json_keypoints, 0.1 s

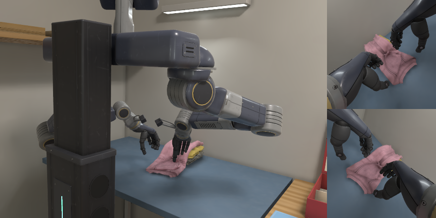R 417 67 95, 4 17 -98, 85 52 13, 56, tips 15 11 125, 21 82 125, 4 82 126, -13 82 122, -27 85 109. L 389 189 101, 11 -12 -99, -98 13 -12, 56, tips 15 -11 124, 21 -82 125, 4 -83 125, -13 -82 122, -28 -84 109. Base. Camera -547 -612 484, 78 61 -16, 62 -78 4
{"right": {"points": [412.0, 47.2, 213.7, 384.8, 47.7, 90.7, 449.5, 87.1, 100.3], "thumb": [15.4, 10.7, 124.6], "index": [21.2, 82.2, 125.4], "middle": [4.1, 82.0, 125.7], "ring": [-12.9, 82.3, 122.0], "little": [-27.4, 84.8, 109.0]}, "left": {"points": [376.1, 203.5, 219.5, 351.7, 193.7, 96.5, 426.4, 183.7, 105.9], "thumb": [14.7, -11.3, 124.2], "index": [20.9, -82.2, 125.3], "middle": [4.2, -82.5, 125.0], "ring": [-12.5, -82.4, 122.0], "little": [-27.9, -84.3, 109.5]}, "base": [0.0, 0.0, 0.000]}

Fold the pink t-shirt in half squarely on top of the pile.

{"right": {"points": [408.7, 48.3, 194.1, 381.6, 48.7, 71.2, 446.1, 88.1, 80.7], "thumb": [15.5, 10.8, 124.7], "index": [21.2, 82.4, 125.4], "middle": [4.1, 82.1, 125.7], "ring": [-12.8, 81.8, 121.9], "little": [-27.5, 84.6, 108.7]}, "left": {"points": [372.7, 201.8, 198.0, 348.0, 192.0, 75.0, 422.8, 181.8, 84.3], "thumb": [14.8, -11.4, 124.2], "index": [20.8, -82.4, 125.3], "middle": [4.2, -82.9, 125.0], "ring": [-12.5, -82.0, 121.9], "little": [-27.9, -84.5, 109.4]}, "base": [-0.1, 0.0, 0.000]}
